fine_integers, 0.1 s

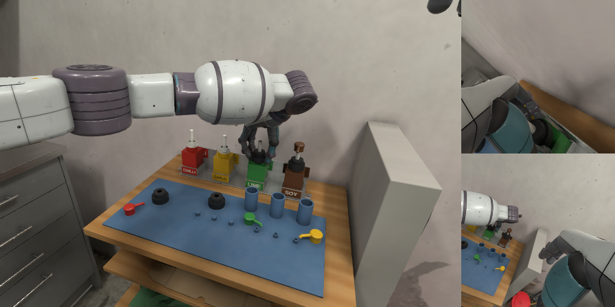R 520 -330 509, 0 0 -100, 100 0 0, 119, tips 21 -14 152, 30 130 154, 6 130 155. L 937 -31 118, 0 1 -100, -32 -95 -1, 46, tips 21 -20 153, 30 -88 155, 6 -85 155. Camera 255 -270 472, 80 40 -44, 46 -89 2
52040,-33005,50904,-22203,-22201,-31,11900,2130,-1361,15190,2994,12960,15360,576,13027,15451,93698,-3133,11755,-30943,5011,86,4552,2130,-2022,15316,3020,-8762,15456,579,-8466,15475

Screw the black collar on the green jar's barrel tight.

52037,-33026,50899,-22205,-22198,-31,11900,2124,-1353,15192,2996,12954,15362,572,13022,15453,93694,-3196,11730,-30943,5015,87,2769,2279,-3932,15066,2919,-7636,15247,579,-8135,15316
